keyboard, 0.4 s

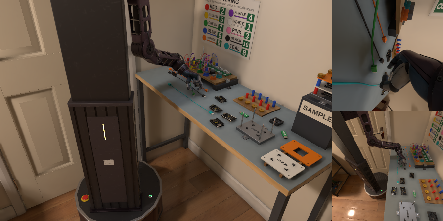R 159 609 1177, 11 64 -76, 99 0 14, 11, tips 14 22 91, 14 56 92, 5 37 62, -9 34 55, -18 33 50. Base. Camera 1446, 0 53 85, 100 -1 0

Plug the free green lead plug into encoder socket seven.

> a1 f6
